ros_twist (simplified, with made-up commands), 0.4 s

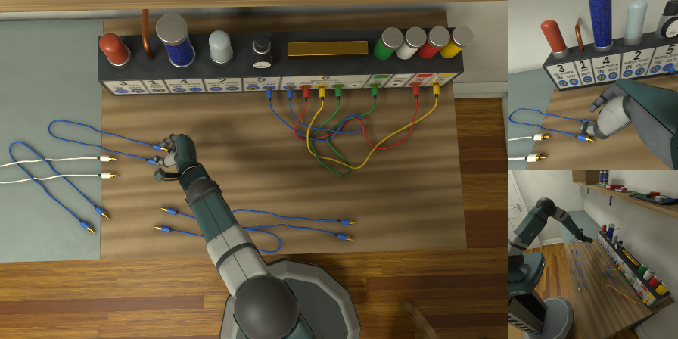R 517 497 110, -7 73 -68, 96 -13 -24, 14, tips 15 26 124, 15 67 125, 6 43 74. Base. Camera 366 235 1276, 13 2 -99, 19 -98 1

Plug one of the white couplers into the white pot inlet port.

twist: {linear: {x: -0.124, y: 0.238, z: -0.059}, angular: {x: -0.15, y: -0.40, z: 0.71}}
gripper: {position: 0.014}
thumb: {thumb_x: 0.000, thumb_y: 0.000, thumb_z: 0.000}
index: {index_x: 0.000, index_y: 0.000, index_z: 0.000}
middle: {middle_x: 0.000, middle_y: 0.000, middle_z: 0.000}
cmd_vel: {linear: {x: 0.000, y: 0.000}, angular: {z: 0.000}}
